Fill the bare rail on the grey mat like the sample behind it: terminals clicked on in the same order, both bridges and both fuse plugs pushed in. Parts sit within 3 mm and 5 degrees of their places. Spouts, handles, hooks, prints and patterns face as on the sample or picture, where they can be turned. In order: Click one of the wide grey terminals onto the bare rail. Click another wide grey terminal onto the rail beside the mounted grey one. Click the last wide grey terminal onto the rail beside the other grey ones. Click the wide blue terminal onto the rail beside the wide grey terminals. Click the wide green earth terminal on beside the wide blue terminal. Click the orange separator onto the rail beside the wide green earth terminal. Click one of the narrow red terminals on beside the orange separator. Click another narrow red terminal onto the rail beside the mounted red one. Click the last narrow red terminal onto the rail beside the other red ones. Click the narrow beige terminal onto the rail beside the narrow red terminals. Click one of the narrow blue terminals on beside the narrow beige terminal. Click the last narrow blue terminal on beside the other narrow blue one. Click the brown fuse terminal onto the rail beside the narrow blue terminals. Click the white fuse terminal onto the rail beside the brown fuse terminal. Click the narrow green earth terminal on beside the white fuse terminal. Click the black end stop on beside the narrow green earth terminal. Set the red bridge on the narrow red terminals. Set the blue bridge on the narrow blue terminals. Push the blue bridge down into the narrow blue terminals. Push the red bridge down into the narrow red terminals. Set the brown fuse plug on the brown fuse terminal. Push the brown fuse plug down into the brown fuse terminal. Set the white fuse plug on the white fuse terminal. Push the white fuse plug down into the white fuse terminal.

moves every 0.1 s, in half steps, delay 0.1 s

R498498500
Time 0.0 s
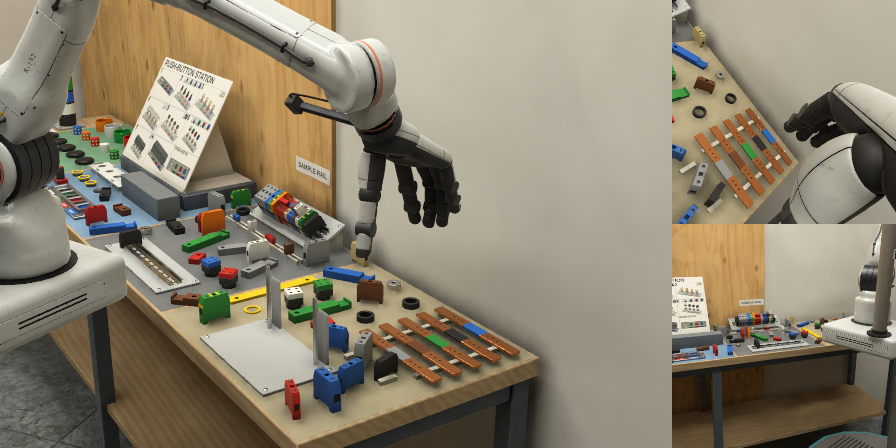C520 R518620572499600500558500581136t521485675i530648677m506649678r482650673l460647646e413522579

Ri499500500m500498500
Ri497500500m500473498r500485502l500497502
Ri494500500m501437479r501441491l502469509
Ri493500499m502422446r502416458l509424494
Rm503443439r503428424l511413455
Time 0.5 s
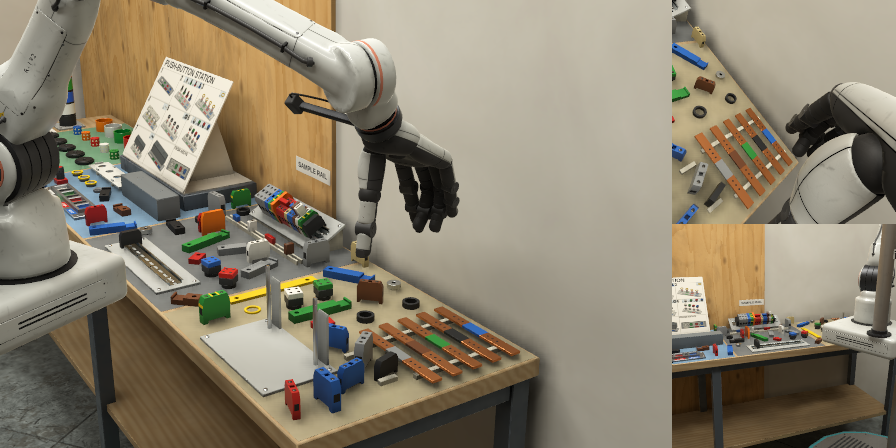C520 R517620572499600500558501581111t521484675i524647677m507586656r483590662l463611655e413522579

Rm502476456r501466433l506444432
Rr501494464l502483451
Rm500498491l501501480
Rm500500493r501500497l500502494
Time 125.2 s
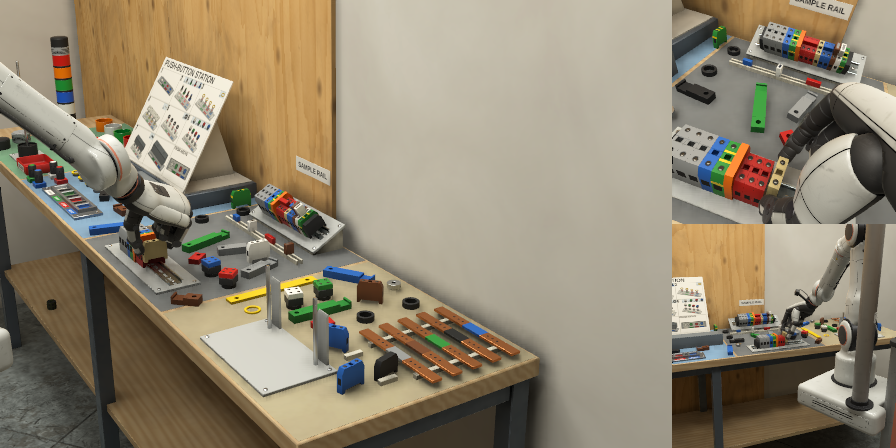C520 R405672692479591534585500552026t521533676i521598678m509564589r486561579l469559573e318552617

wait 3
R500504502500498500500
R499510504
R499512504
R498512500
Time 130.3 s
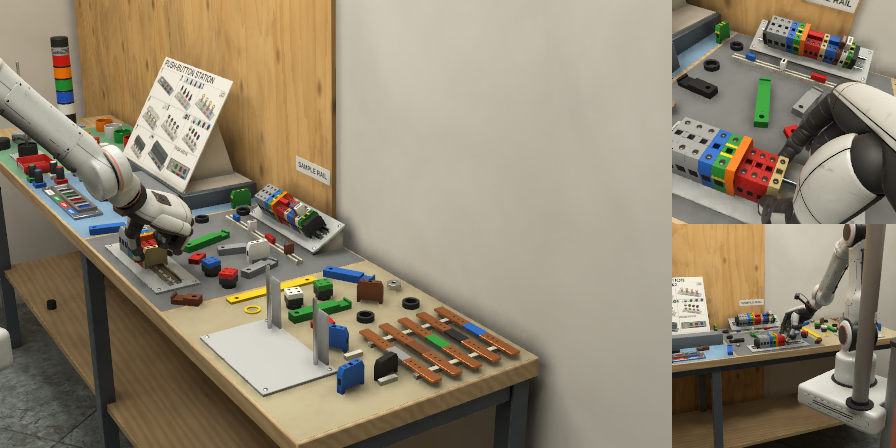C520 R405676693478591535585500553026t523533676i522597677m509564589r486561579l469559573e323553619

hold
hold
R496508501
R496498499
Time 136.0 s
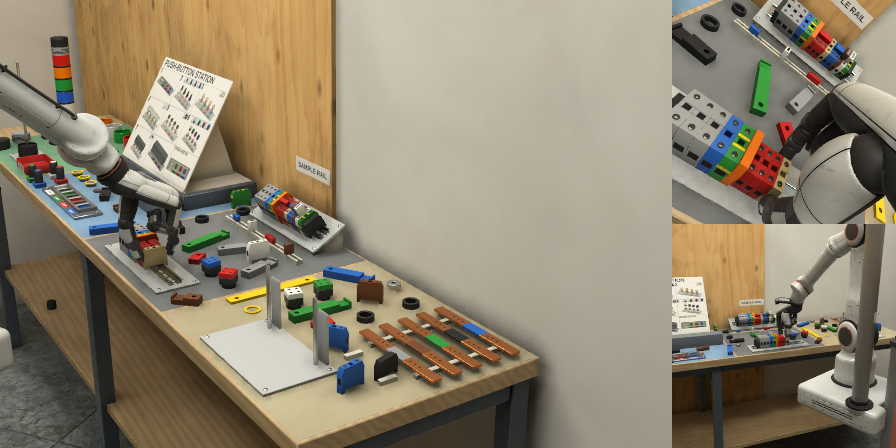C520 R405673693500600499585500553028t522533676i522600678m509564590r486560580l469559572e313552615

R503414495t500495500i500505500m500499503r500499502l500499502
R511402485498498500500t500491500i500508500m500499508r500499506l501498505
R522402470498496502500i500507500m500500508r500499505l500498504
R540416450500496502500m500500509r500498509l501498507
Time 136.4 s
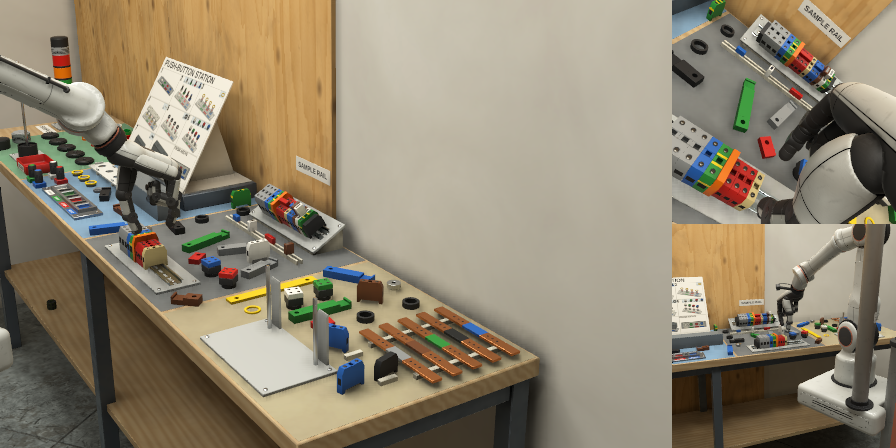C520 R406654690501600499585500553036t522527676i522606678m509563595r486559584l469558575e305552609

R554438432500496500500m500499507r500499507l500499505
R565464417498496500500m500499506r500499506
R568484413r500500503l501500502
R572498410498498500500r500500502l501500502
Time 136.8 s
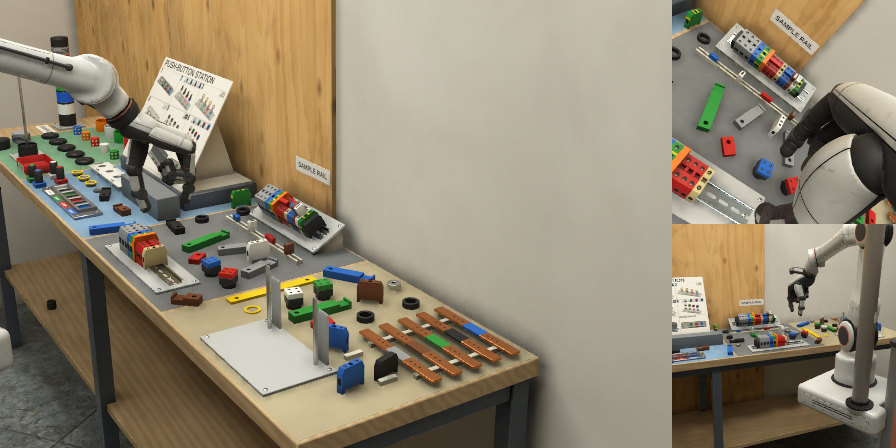C520 R418643675500600499583500556040t522524676i522609678m509562604r486557592l469556581e304552611

R570500410500496500500m500500501l501500502
R570502410500496498500l500500502
R570500410498496498500l500499502
R570502410498496498500
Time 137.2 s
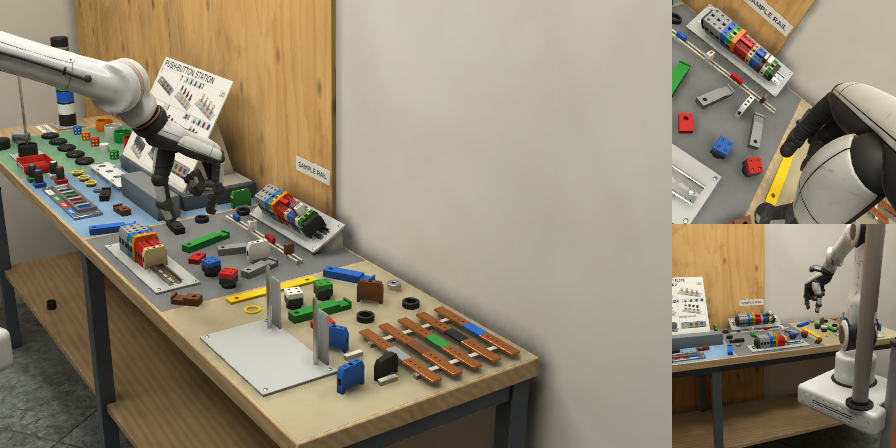C520 R435643654500600500581500559040t522524676i522609678m509562605r486557593l469556584e314552614

R570502410498496498500
R570500410498496498500
R568500413498496498500
R566500413500496498500
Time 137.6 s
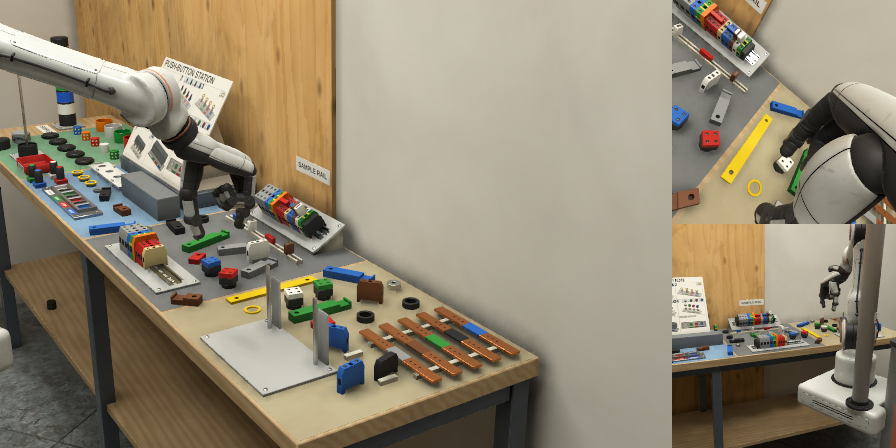C520 R448643637500600500579500561040t522524676i522609678m509562605r486557593l469555585e328553613

R568500411500496498500
R568500413
R568500413498496500500
R566500413
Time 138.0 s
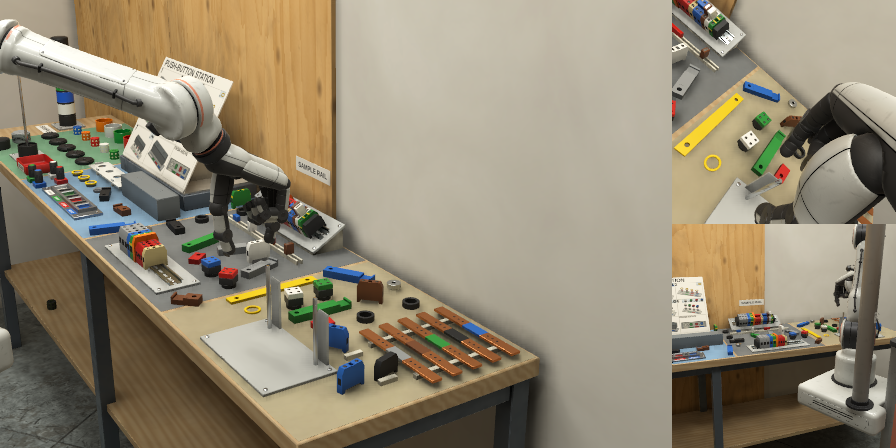C520 R463643618500600500577500564040t522524676i522609678m509562605r486557593l469555585e344558608

R566500413500496498500
R566500413
R566500413500496498500
R567500415
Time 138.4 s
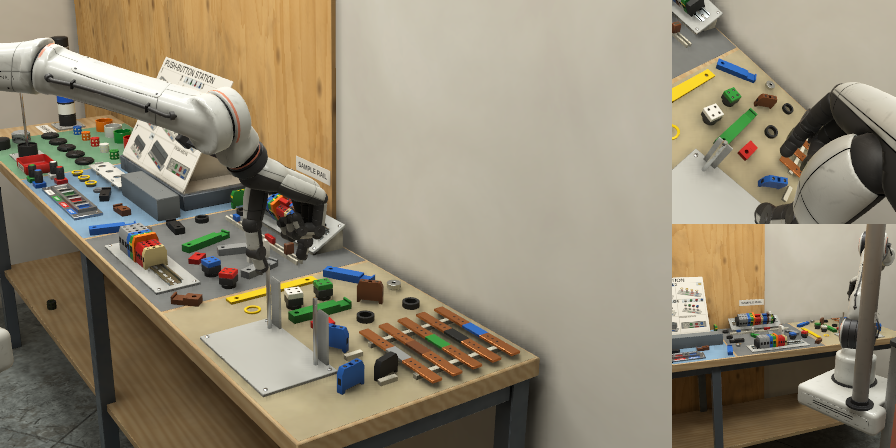C520 R478643599499600500575500566040t522524676i522609678m509562605r486557593l469555585e361568599

R567502415498498498500
R560508423500498498500
R552514433500496498500
R547528438
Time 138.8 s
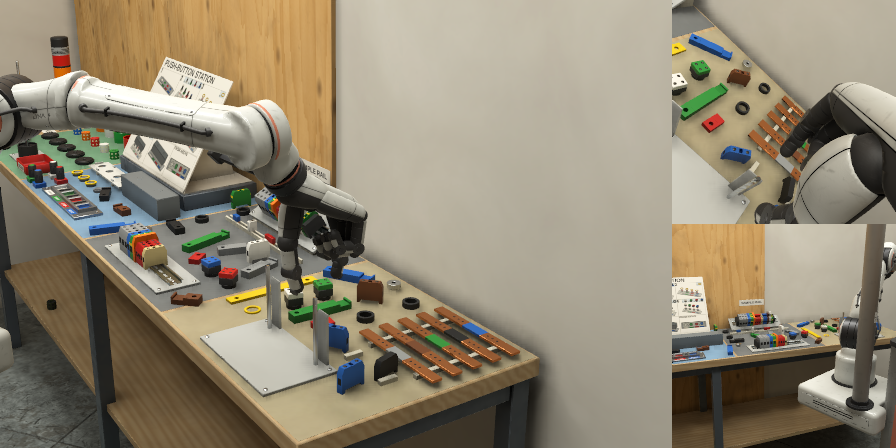C520 R492644581499600500573500568040t522524676i522609678m509562605r486557593l469555585e377586589

R544552443
R535570457500498498500
R521574475
R508560492
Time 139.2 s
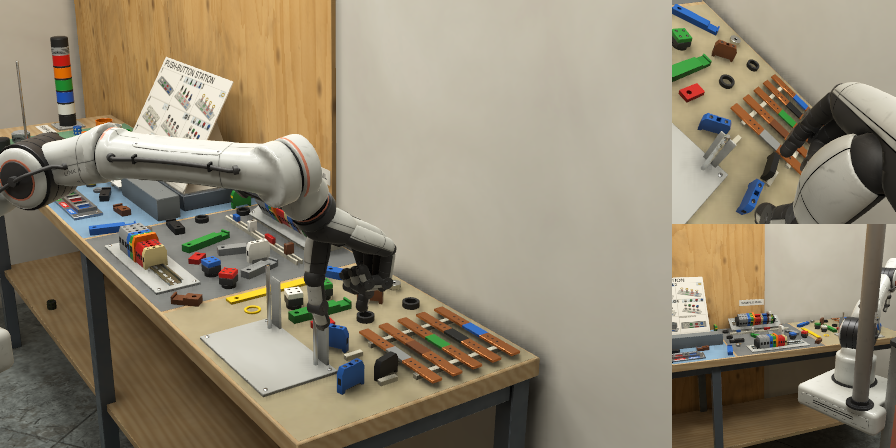C520 R500656569499600500572500569040t522524676i522609678m509562605r486557593l469555585e386604582

R500540500
R498524502
R498510502
hold
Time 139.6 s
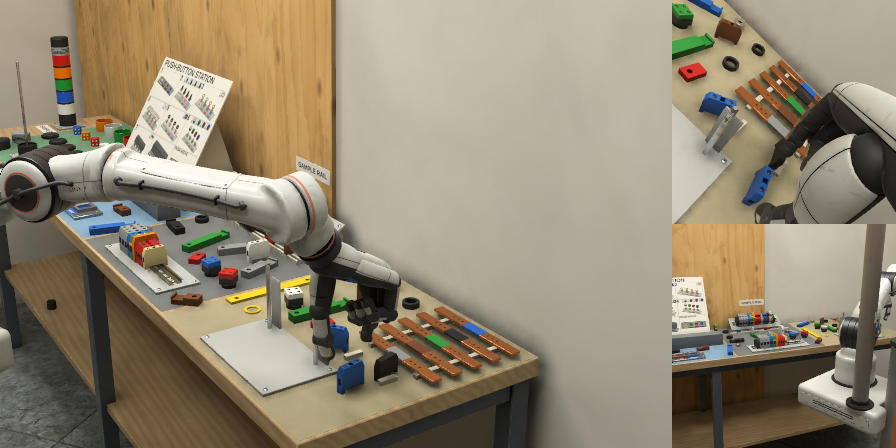C520 R501665569500600500572500569040t522524676i522609678m509562605r486557593l469555585e386603583

hold
hold
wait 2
R498496502
hold
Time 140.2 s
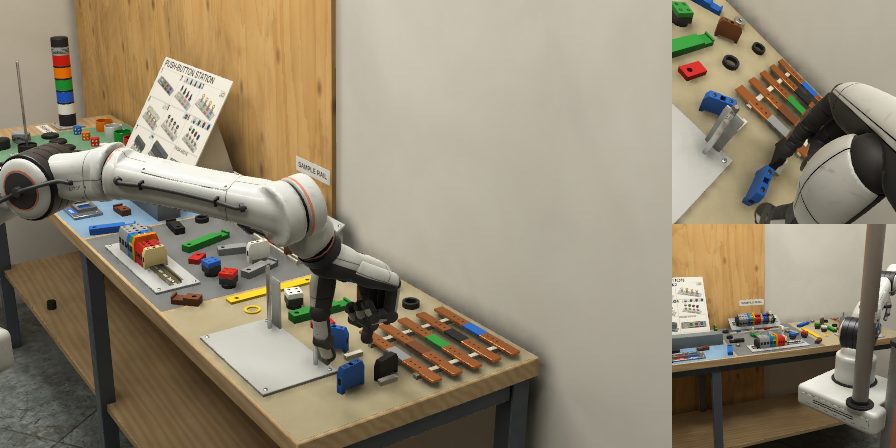C520 R501665569500600500572500569040t522524676i522609678m509562605r486557593l469555585e386603583

hold
hold
R496510501
R496522501
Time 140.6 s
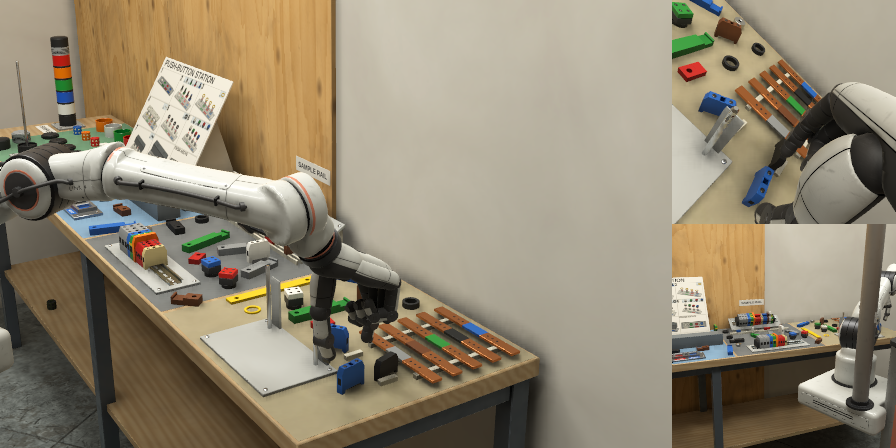C520 R501665569500600500572500569040t522524676i522609678m509562605r486557593l469555585e386603583

R498530498
R500528498
R498530500
R498530500
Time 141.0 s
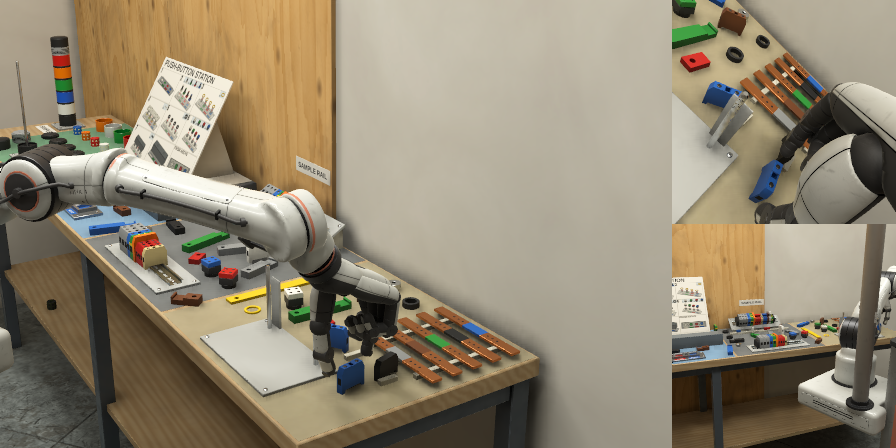C520 R501672569500600500572500569040t522524676i522609678m509562605r486557593l469555585e386604583

R498526500
R498520500
R498510500
hold
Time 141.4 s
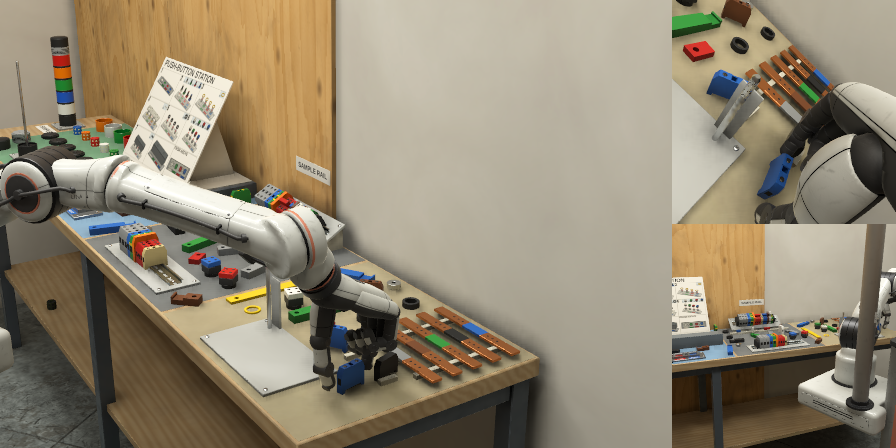C520 R501677569500600500572500569040t522524676i522609678m509562605r486557593l469555585e386604582

hold
hold
R501496506500502498500t500501500
R506494509t500508499i500493499m500500499r500500499l501500499
R504494509t500503500i500498500m499500500r500500501l501500500
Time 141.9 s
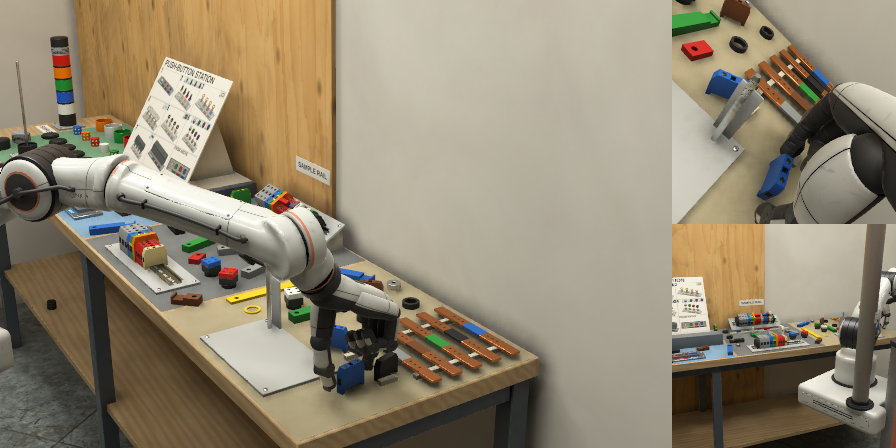C520 R502677570501600500573500569038t522526676i522608678m509562605r486557593l470555585e386604583

Rt500505500i500495500m500500499r499500500
Rt500513498i501487498m500500497r500500497l500501497
Rt500503500i500496500m501500500r499500500l500501500
Rt499499501i499501501m500500502r500500501l500500501
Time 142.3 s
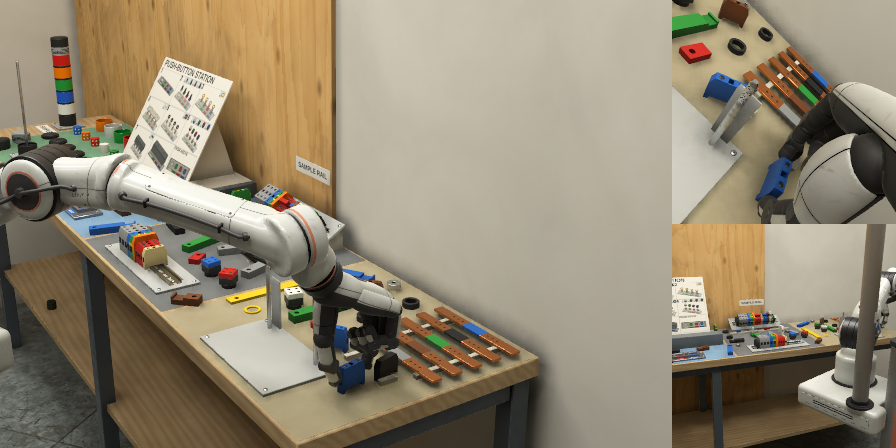C520 R502677570501600500572500569027t522533676i522601677m509562603r486557591l470556583e386604583

Rt500505500i500493499m500500501r500500501l500500501
Rt501518497i502481496m500500496r500501496l500500496
Rt502528493i503472492r500500496l501501496
R498496500i503475493m500500495r500500496l501501496
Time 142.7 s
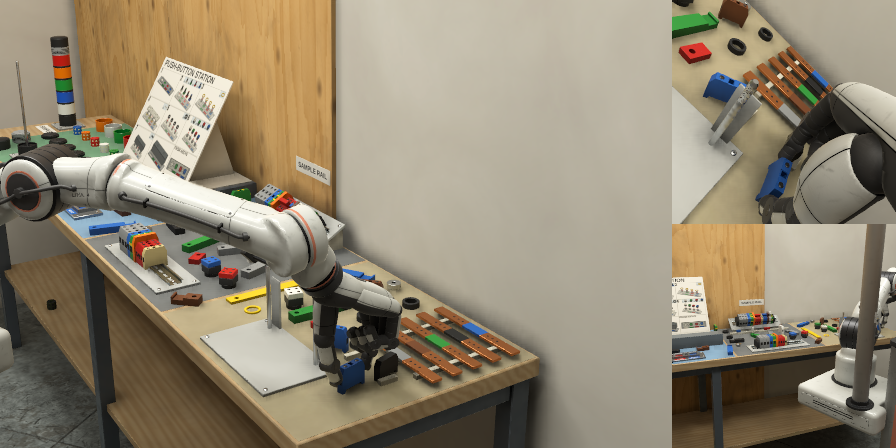C520 R502677570501600500573500569025t521534676i522599677m509562601r486558590l469556581e386604583

R498482500t502527493i503474493m500500495r500500496l501501497
R498462500r500501496l501501497
R498434500m500500496r500501496l501501497
R498412500m500500496r500501496l500501497
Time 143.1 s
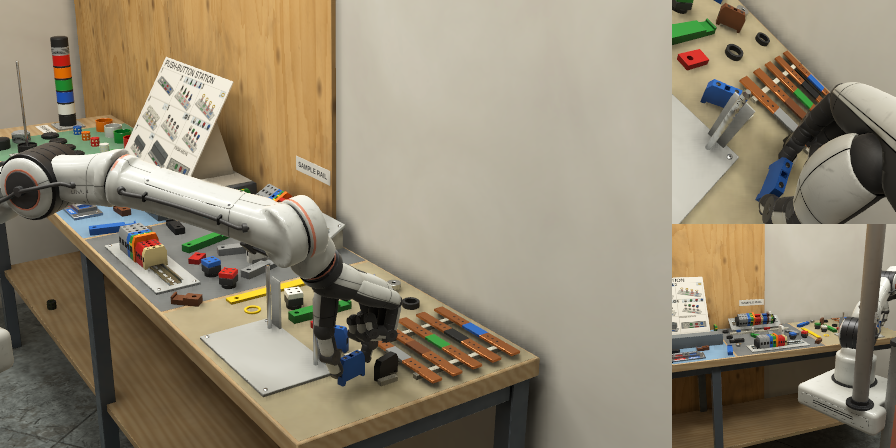C520 R502669570501600500573500569025t521534676i521599677m509562596r486558586l470558577e386603583

R495398505500502500500
R489394513m500500496r500501496l500501497
R474398529500502502500
R461412546500502502500m500501497r499501497l500501497
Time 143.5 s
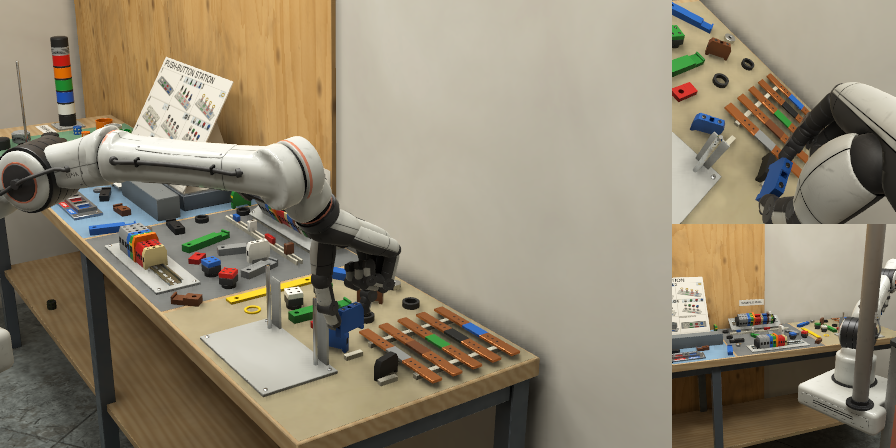C520 R500647573501600500574499568025t521534676i521599677m509562591r486559581l469559574e384597585

R454436558500502500500
R449462563500502500500m500502498r499502499
R443480566500504502500
R435488576
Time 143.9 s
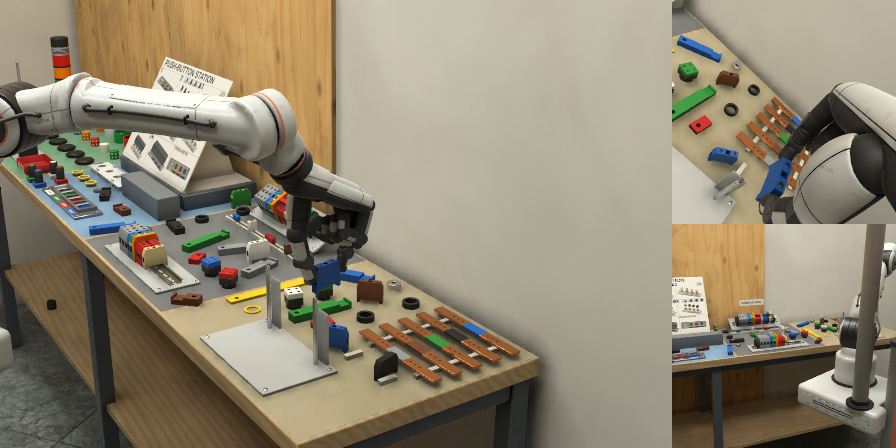C520 R489638586501600500575500566026t521534676i521599677m509564589r485560580l469559572e370577594

R429492586500504500500
R428496588
R427498586500504502500
R429500586
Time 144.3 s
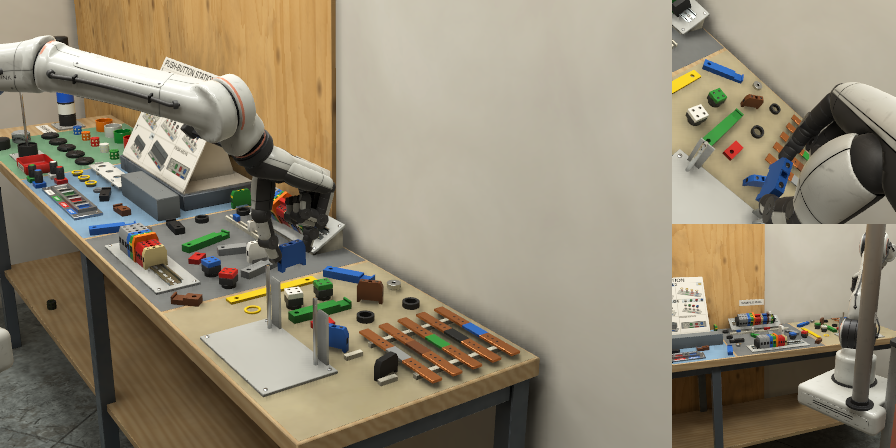C520 R474638605501600500577499564026t521534676i521599677m509564589r485561580l469559572e352562604

R429498586500502502500
R427496586500504502500
R427496586500504502500
R428496588500504500500
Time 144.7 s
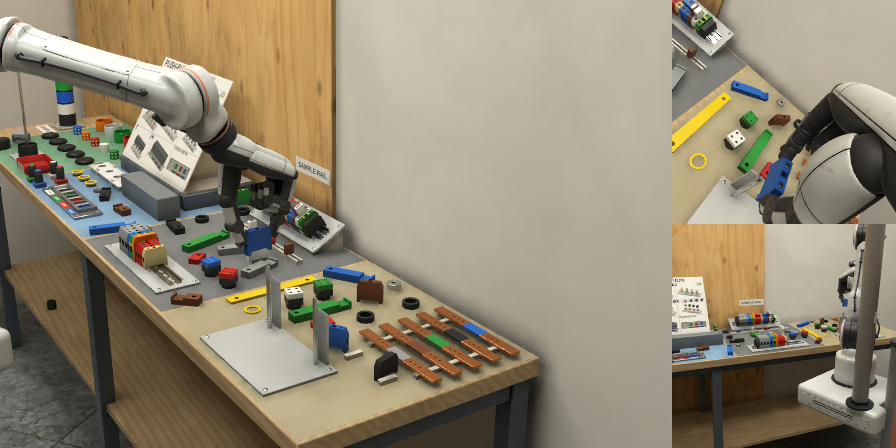C520 R459638623501600500579500561026t521534676i521599677m509564589r485561580l469559572e335555611

R428498588
R429498586500502502500
R429498586500504502500
R429496586500504502500
